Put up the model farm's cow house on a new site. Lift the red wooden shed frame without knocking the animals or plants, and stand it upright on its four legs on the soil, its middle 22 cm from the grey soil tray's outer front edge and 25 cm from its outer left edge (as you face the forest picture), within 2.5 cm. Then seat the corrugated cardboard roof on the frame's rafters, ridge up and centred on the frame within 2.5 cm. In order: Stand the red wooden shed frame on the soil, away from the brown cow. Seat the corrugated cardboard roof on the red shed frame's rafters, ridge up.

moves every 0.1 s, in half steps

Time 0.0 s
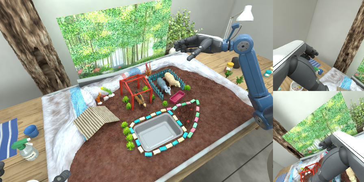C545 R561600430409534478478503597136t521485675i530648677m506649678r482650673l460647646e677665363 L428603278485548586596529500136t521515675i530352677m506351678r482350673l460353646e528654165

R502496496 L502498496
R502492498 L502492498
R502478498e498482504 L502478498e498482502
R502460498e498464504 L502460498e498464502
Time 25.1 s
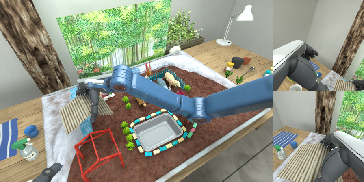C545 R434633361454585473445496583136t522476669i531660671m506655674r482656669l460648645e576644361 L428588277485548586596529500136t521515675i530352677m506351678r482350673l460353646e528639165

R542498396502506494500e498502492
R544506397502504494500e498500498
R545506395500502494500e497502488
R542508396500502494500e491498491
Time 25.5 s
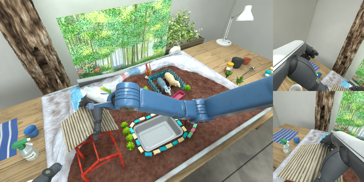C545 R443634340455586478450496586136t521476669i531660671m506655674r482656669l460648645e576645359 L428588277485548586596529500136t521515675i530352677m506351678r482350673l460353646e528639165

R542508398500504494500e485496489
R540508404500504494500e480488501
R535506420500502494500e478484503
R526504441500500496500e480490497
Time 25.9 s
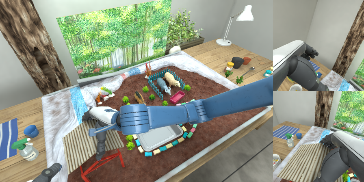C545 R451635320456588481453495588136t521476669i531660671m506655674r482656669l460648645e574644358 L428588277485548586596529500136t521515675i530352677m506351678r482350673l460353646e528639165

R516502467e489496491
R509502485
hold
hold
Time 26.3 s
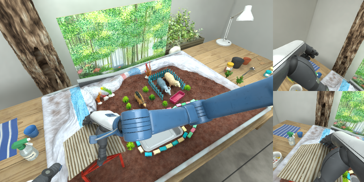C545 R452636317457588481453496588136t521476669i531660671m506655674r482656669l460648645e573644357 L428588277485548586596529500136t521515675i530352677m506351678r482350673l460353646e528639165

R502498502498500498500
hold
hold
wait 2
R504498502
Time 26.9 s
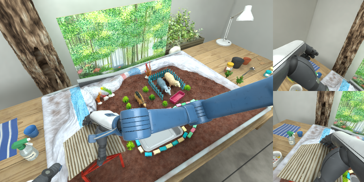C545 R452636317458588480453497588136t521476669i531660671m506655674r482656669l460648645e573643357 L428588277485548586596529500136t521515675i530352677m506351678r482350673l460353646e528639165

R504498504
hold
hold
hold
R502516500504500500500
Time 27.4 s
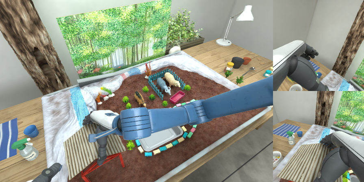C545 R452636317458588480453497588136t521476669i531660671m506655674r483656669l460648645e573644357 L428588277485548586596529500136t521515675i530352677m506351678r482350673l460353646e528639165

R502532498
R502542498504502500500
R502536500502502502500
R504530500e514508503
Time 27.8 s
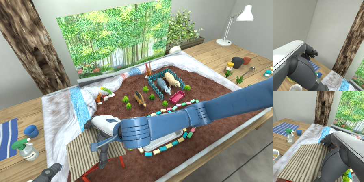C545 R452644317457589483453495588136t521476669i531660671m506655674r482656669l460648645e576646356 L428588277485548586596529500136t521515675i530352677m506351678r482350673l460353646e528639165

R504524502t497506501i498487505m500496501r501496501e510504507
R504514502
hold
R502500500
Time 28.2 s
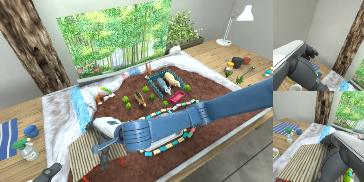C545 R452647317457589483453494588136t521476669i530660672m506654674r483656669l460648645e577646357 L428588277485548586596529500136t521515675i530352677m506351678r482350673l460353646e528639165

hold
hold
Rt496504501i499494502m500498500r500498501
Rt501500500i500499500m500500501r500500501
Rt500499500i500501500m500501500r500501500l500501500
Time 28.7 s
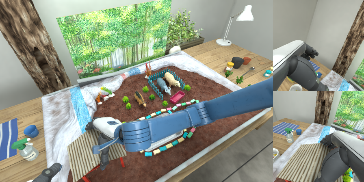C545 R452647317457589483453494588136t520475669i530661671m506655674r483656669l460648645e577646357 L428588277485548586596529500136t521515675i530352677m506351678r482350673l460353646e528639165

Rt499499499m500501499r500500499l500501499
Ri500500499r500501499l500501499
Rt499499499i500500499m500501498r500501499l499504497
Rt504495497i500504496m500505496r500505496l499509494
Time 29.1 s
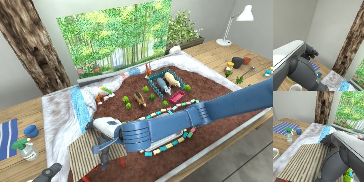C545 R452647317457589483453494588136t519473668i530662670m506656673r483658668l461645647e577646357 L428588277485548586596529500136t521515675i530352677m506351678r482350673l460353646e528639165

Rt505489494i500509491m500511492r500508493l499515490
Rt502492495i500506494m500510493r500509493l500513491
Rt498496497i500502497m500507496r500507495
Rt498499500i500499501l500507494
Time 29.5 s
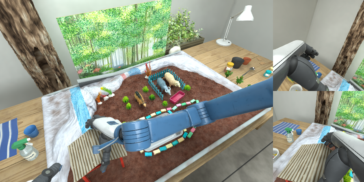C545 R452647317457589483453494588136t523467664i530669663m506667665r482668660l461660637e577646357 L428588277485548586596529500136t521515675i530352677m506351678r482350673l460353646e528639165

Rt499498499l499506495
R504488502t499494497i500502498m500503497r500503497l499507494
R506474502t500492495i500506494m500507494r500506494l499507494
R512452503r500506495l499506494
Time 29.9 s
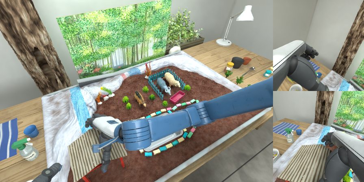C545 R452646317457589483453494588136t520463662i530669662m506670663r482671658l460666631e577646357 L428588277485548586596529500136t521515675i530352677m506351678r482350673l460353646e528639165

R518432501500496502500r500504497
R532418500498490504500t500500499e489484519
R548416497496484508500e506490532
R560424496493478510500e522496537
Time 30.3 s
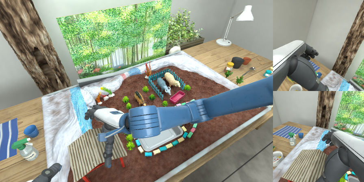C545 R457633317456587480450494586136t522457658i530674658m506675659r482676654l459671626e576644361 L427588277485548587596529500136t521515675i530352677m506351678r482350673l460353646e528639165

R564434494491476509500e530502536
R557446493492478507500
R542462495494484506500
R524478497496490504500 L502498500
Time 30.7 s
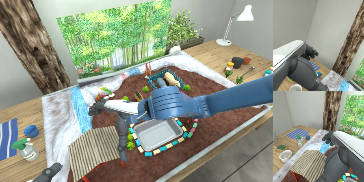C545 R468620315454583469438494578136t521457658i530674658m506675659r482676654l459671626e581645366 L428587277485548586596529500136t521515675i530352677m506351678r482350673l460353646e528639165

R512490499
hold
R502498500500500500500
R502498500
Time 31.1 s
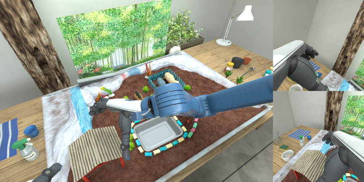C545 R470618314454582467436495577136t521457658i530674658m506675659r482676654l459671626e582645367 L428588277485548586596529500136t521515675i530352677m506351678r482350673l460353646e528639165

hold
hold
hold
hold
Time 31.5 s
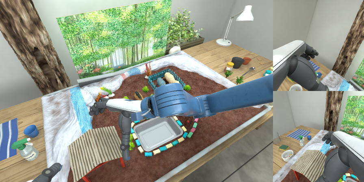C545 R470618314454582467436494577136t521457658i530674658m506675659r482676654l459671626e582645367 L428588277485548586596529500136t521515675i530352677m506351678r482350673l460353646e528639165

hold
hold
hold
hold
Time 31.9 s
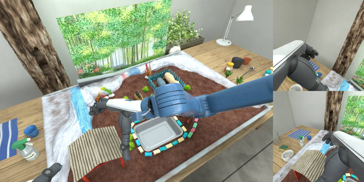C545 R470618314454582467436494577136t521457658i530674658m506675659r482676654l459671626e582645367 L428588277485548586596529500136t521515675i530352677m506351678r482350673l460353646e528639165

done
